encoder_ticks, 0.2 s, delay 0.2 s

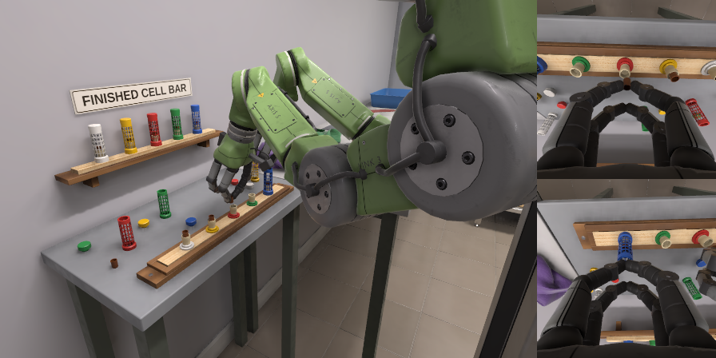R joints -8 -21 53 95 127 136 46, 486 -149 912, 33 1 -94, -1 100 0, 0, tips 18 -6 145, 18 4 144, -18 5 146, -18 -5 146. L joints -31 -24 71 65 28 -116 -22, 489 3 882, 35 1 -94, -1 100 0, 6, tips 19 11 146, 18 -11 145, -18 -6 144, -18 5 144. Torso joints 694. Base. Camera 29 509 1191, 51 -77 -38, -83 -55 -1
1955,1806,2647,3126,3490,3592,2569,0,18,-6,145,18,4,144,-18,5,146,-18,-5,146,1691,1776,2855,2785,2363,733,1798,6,19,11,146,18,-11,145,-18,-6,144,-18,5,144,694,0,0,2048

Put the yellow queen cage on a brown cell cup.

2031,1899,2651,3038,3511,3596,2500,32,18,-25,147,18,24,147,-18,25,147,-18,-25,147,1688,1776,2850,2784,2361,741,1797,0,19,1,141,18,5,138,-18,6,138,-18,-6,139,695,0,0,2048
